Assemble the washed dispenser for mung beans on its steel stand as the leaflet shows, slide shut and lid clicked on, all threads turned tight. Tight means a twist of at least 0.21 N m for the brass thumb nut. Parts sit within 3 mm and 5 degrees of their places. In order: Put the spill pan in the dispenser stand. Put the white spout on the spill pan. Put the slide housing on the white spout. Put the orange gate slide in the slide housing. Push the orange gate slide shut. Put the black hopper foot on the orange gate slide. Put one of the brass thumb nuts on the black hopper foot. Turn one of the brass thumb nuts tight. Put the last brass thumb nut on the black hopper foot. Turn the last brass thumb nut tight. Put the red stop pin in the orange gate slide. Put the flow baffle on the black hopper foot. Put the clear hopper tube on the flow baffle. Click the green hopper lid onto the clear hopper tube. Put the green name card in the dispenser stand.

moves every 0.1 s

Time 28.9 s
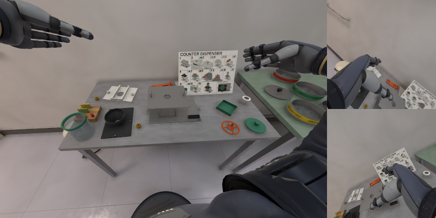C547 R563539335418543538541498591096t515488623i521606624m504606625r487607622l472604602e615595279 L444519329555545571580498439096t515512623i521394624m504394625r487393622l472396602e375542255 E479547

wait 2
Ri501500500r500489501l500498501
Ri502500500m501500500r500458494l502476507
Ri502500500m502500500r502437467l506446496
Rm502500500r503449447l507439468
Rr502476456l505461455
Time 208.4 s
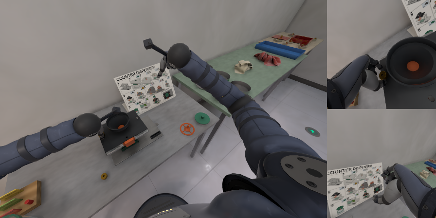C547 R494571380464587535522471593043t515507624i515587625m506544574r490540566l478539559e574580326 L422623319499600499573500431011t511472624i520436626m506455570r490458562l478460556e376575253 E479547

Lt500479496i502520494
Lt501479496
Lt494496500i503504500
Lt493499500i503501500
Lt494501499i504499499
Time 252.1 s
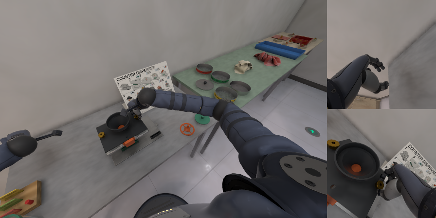C547 R461622347499600501428499570011t510527624i520562625m507545569r490541561l479541556e559587327 L338628306451587493567533433038t515480624i524427626m506427625r490460566l479461560e363567217 E479547

Rt509517495
Rt503499499i498502500
Rt501496499i499505500
Rt500496500
Rt495497500i504503500
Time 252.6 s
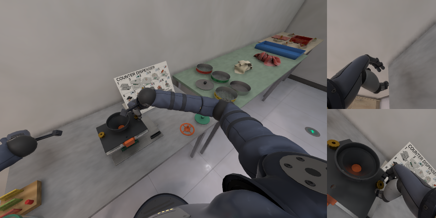C547 R461622347499600501428499570017t516524624i515567625m507545569r490541561l479541556e559587327 L338628306451587493567533433038t515480624i524427626m506427625r490460566l479461560e363567217 E479547

Rt488501500i511499500
Rt484506500i516495500
Rt486508500i514492500
Rt495510500i505491499
Rt505513499i496488497
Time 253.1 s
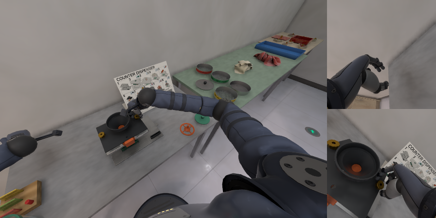C547 R461622347499600501428499570008t498530624i532560625m507545569r490541561l479541556e559587327 L338628306451587493567533433038t515480624i524427626m506427625r490460566l479461560e363567217 E479547

Rt511515498i491485495
Rt514510499i493489496
R500500500
Ri493490496
Rt513510497
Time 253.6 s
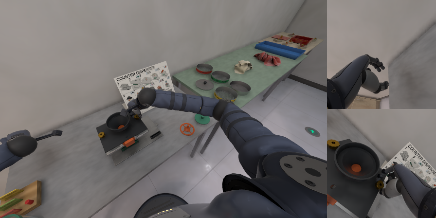C547 R461622347499600501428499570005t503531624i528558625m507545569r490541561l479541556e559587327 L338628306451587493567533433038t515480624i524427626m506427625r490460566l479461560e363567217 E479547

Rt514511496i493489495
Rt514513496i493488495
Rt513514496
Rt512516495i495487495
hold
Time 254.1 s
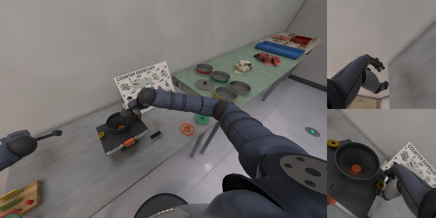C547 R461622347499600501428499570012t512527625i518563626m507545569r490541561l479541556e559587327 L338628306451587493567533433038t515480624i524427626m506427625r490460566l479461560e363567217 E479547

Rt504500499i497501500
Rt502497499i499504500
Rt501496500i499505500
Rt498497500i502503500
Rt490499500i508501500
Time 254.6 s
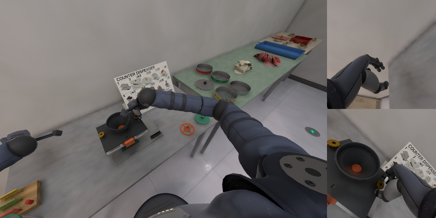C547 R461623347499600501428499570018t516523624i515568626m507545569r490541561l479541556e559587327 L338628306451587493567533433038t515480624i524427626m506427625r490460566l479461560e363567217 E479547

Rt484504500i514496500
Rt484508500i515493500
Rt492509500i509491499
Rt502511499i499489498
Rt510514499i493486496
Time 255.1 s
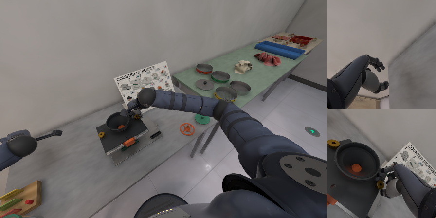C547 R461622347499600501428499570005t499532624i531558625m507545569r490541561l479541556e559587327 L338628306451587493567533433038t515480624i524427626m506427625r490460566l479461560e363567217 E479547

Rt511514498i491486495
Rt513509499i493490496
Rt513509499
Rt514509498i494490496
Rt514511497i494489495
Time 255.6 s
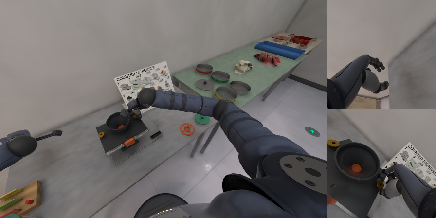C547 R461622347499600501428499570006t504530625i527559625m507545569r490541561l479541556e559587327 L338628306451587493567533433038t515480624i524427626m506427625r490460566l479461560e363567217 E479547

Rt514512496i493489495
Rt513514495i493488494
Rt512515495i494487495
Rt510516495
Rt508517495
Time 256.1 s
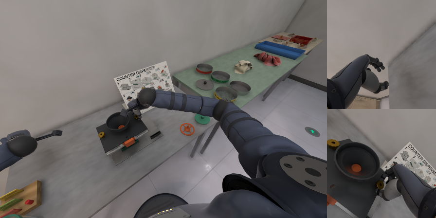C547 R461623347499600501428499570012t514527624i516563625m507545569r490541561l479541556e559587326 L338628306451587493567533433038t515480624i524427626m506427625r490460566l479461560e363567217 E479547

Rt502498499i498502500
Rt501495500i499505500
Rt499496500
Rt494498500i506502500
Rt486502500i512498500
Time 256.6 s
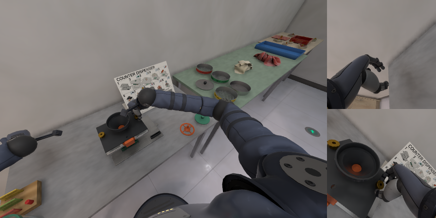C547 R461622347499600501428499570019t515523624i516568625m507545569r490541561l479541556e559587327 L338628306451587493567533433038t515480624i524427626m506427625r490460566l479461560e363567218 E479547

Rt483506500i515494500
Rt487509500i511492500
R500500500t497510500i503491499
Rt507513499i495487497
Rt512515498i492485495
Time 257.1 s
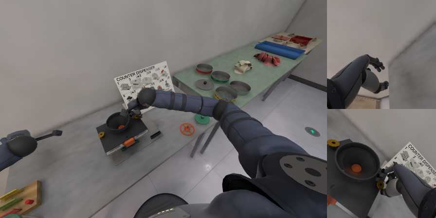C547 R461623347499600501428499570003t500533624i530557625m507545569r490541561l479541556e559587327 L338628306451587493567533433038t515480624i524427626m506427625r490460566l479461560e363567217 E479547

Rt514509499i494489496
Ri494490496
Rt514509498i493490495
Rt513510497i492490495
Rt514511496
